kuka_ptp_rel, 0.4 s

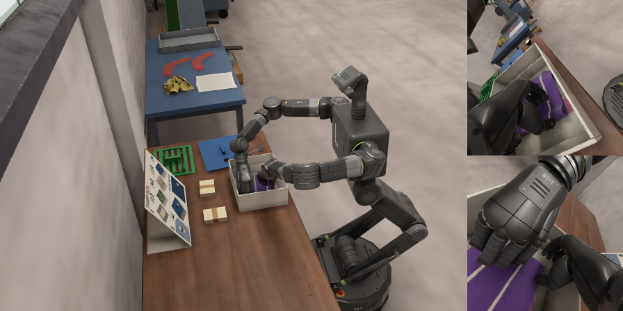R joints 91 22 -99 74 120 -54 -54, 516 2 58, 0 0 -100, -8 100 0, 41, tips 15 19 124, 21 75 126, 4 75 125, -13 75 122, -28 76 109. L joints 109 26 -123 106 112 -26 -22, 409 -6 57, 0 0 -100, -8 100 0, 41, tips 15 -19 125, 21 -75 125, 4 -75 125, -12 -74 121, -28 -76 109. Torso joints 265. Base. Camera 616 1531 1356, -2 -82 -58, -99 8 -7

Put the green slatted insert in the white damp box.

R: PTP_REL {A1 5.69, A2 2.12, A3 0.90, A4 1.89, A5 2.90, A6 -4.06, A7 1.67}
R: GRIP(40.2)
R: SET_thumb({thumb_x -0.1, thumb_y 1.2, thumb_z 0.0})
R: SET_index({index_x 0.2, index_y -1.0, index_z 0.2})
L: PTP_REL {A1 4.72, A2 0.23, A3 4.66, A4 0.34, A5 4.27, A6 -5.72, A7 1.08}
L: GRIP(40.5)
SET_torso({t1 -2.5})
